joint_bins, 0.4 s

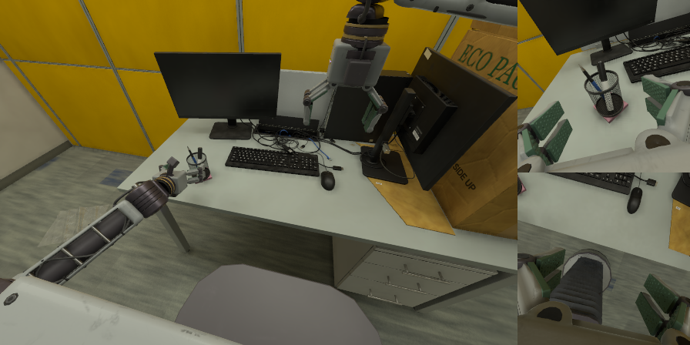R joints 124 30 -97 95 -60 97 -115, 504 -58 1141, 0 0 -100, 0 -100 0, 112. L joints -28 50 10 134 3 -47 51, 543 398 871, 91 13 -39, 14 -99 0, 111. Torso joints 258. Camera 105 21 1348, 70 17 -69, 23 -97 0

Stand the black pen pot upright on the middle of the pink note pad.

done
